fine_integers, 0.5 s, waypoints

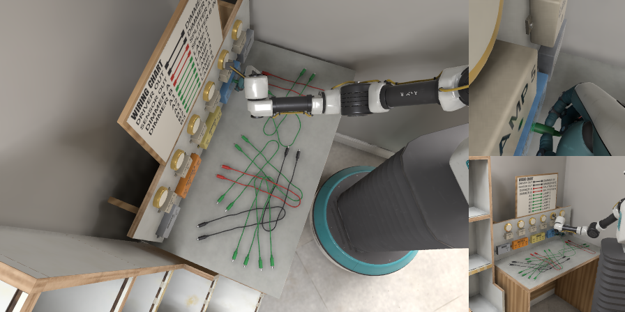R 508 -579 847, 46 -17 -87, -63 -76 -18, 2, tips 16 34 106, 18 59 108, 6 45 62, -10 43 56, -22 42 51. Base. Camera 617 36 1985, -2 -29 -96, -97 25 -6
50840,-57885,84668,-28333,10924,-7904,244,1617,3435,10597,1825,5875,10817,646,4483,6240,-1032,4308,5594,-2186,4163,5091,0,0,0

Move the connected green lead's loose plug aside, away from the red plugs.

50841,-57802,85010,-28341,10925,-7881,912,1723,2989,10661,1787,6429,10811,646,4383,6840,-1032,4008,5894,-2186,4063,5491,3,-2,1
